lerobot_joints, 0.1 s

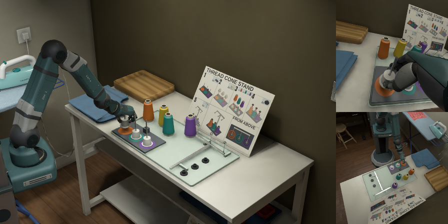R joints -17 25 125 -14 38, 561 185 74, 9 42 -90, 97 -22 0, 28, tips 14 24 124, 24 67 126, 6 68 125. Torso joints 554. Base. Camera -205 -1654 1274, 41 76 -50, 87 -49 -1
{"j1.pos": -16.8, "j2.pos": 25.4, "j3.pos": 125.5, "j4.pos": -14.5, "j5.pos": 38.4, "grip.pos": 29, "thumb_x.pos": 14.3, "thumb_y.pos": 24.4, "thumb_z.pos": 124.3, "index_x.pos": 24.2, "index_y.pos": 67.1, "index_z.pos": 125.5, "middle_x.pos": 6.0, "middle_y.pos": 67.9, "middle_z.pos": 125.1, "t1.pos": 554.0, "forward.pos": 0.0, "left.pos": 0.0, "turn_left.pos": 0.0}

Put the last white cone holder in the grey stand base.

{"j1.pos": -16.7, "j2.pos": 29.0, "j3.pos": 125.5, "j4.pos": -18.2, "j5.pos": 38.4, "grip.pos": 14, "thumb_x.pos": 17.0, "thumb_y.pos": 49.8, "thumb_z.pos": 116.4, "index_x.pos": 22.2, "index_y.pos": 53.1, "index_z.pos": 121.5, "middle_x.pos": 5.5, "middle_y.pos": 56.8, "middle_z.pos": 121.1, "t1.pos": 554.0, "forward.pos": 0.0, "left.pos": 0.0, "turn_left.pos": 0.0}
